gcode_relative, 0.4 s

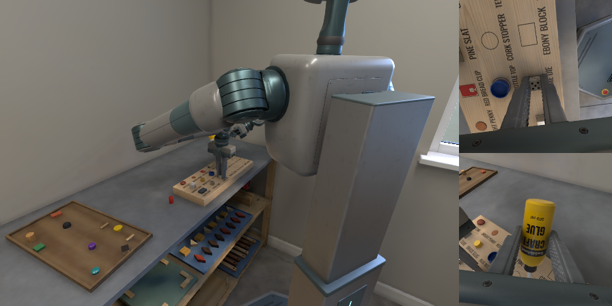R 658 48 162, 21 85 -49, 88 -38 -27, 42. L 504 92 51, 0 0 -100, -85 -52 0, 17. Base. Camera -415 515 614, 82 -41 -40, -44 -90 2

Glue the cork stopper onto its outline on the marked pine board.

T1 G91 G1 X0.0 Y0.0 Z0.0 A0.0 B0.0 C0.0 S38.2
T2 G91 G1 X0.2 Y0.4 Z-0.1 A0.4 B0.4 C0.0 S33.0
